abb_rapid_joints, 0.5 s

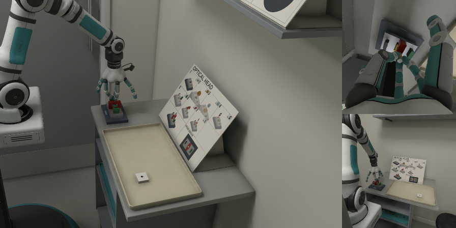R joints -19 12 119 -2 49 141, 484 139 952, 1 -2 -100, -51 -86 1, 6, tips 0 -10 146, 89 -29 145, 8 10 146, -5 9 145, -89 -29 145. Torso joints 634. Base. Camera 163 -1301 1808, 33 78 -53, 94 -33 10
MoveAbsJ [-18.9,12.0,118.7,-2.0,49.0,141.0], vmax, fine, tool0;
g_MoveTo 5.8;
Set_thumb [0.0,-10.0,145.7];
Set_index [88.7,-29.1,144.9];
Set_middle [7.7,9.7,146.1];
Set_ring [-5.4,8.8,145.1];
Set_little [-88.7,-28.6,145.4];
Set_torso [633.9];
Set_base [0.0,0.0,0.0];

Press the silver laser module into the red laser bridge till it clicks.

MoveAbsJ [-19.0,13.1,119.2,-2.1,47.5,141.2], vmax, fine, tool0;
g_MoveTo 32.4;
Set_thumb [3.0,26.0,113.7];
Set_index [88.1,-28.4,144.9];
Set_middle [-14.2,-20.2,114.3];
Set_ring [11.5,-19.1,117.3];
Set_little [-87.9,-28.9,145.2];
Set_base [0.0,0.2,0.0];
